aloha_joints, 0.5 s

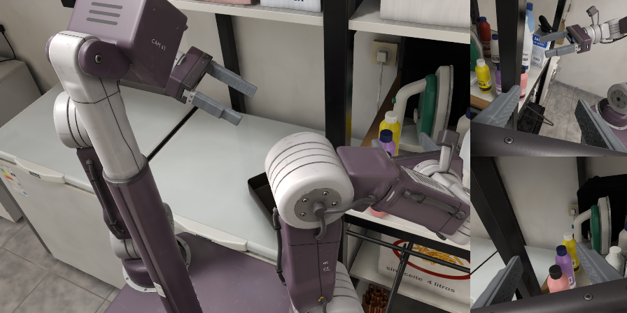R joints 51 -10 140 80 73 -127, 394 -210 1477, 81 50 -32, 53 -85 1, 79. L joints 28 -8 107 57 101 -107, 315 80 1561, 15 -86 -50, -99 -17 1, 81. Torso joints 941. Camera -311 -342 2102, 60 44 -67, 48 -86 -14
[0.492, -0.144, 1.865, 0.997, 1.770, -1.860, 0.74, 0.892, -0.177, 2.442, 1.393, 1.276, -2.225, 0.72, 0.941]

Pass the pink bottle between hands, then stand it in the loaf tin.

[0.491, -0.144, 1.856, 0.999, 1.774, -1.850, 0.74, 0.893, -0.181, 2.435, 1.389, 1.278, -2.214, 0.72, 0.923]
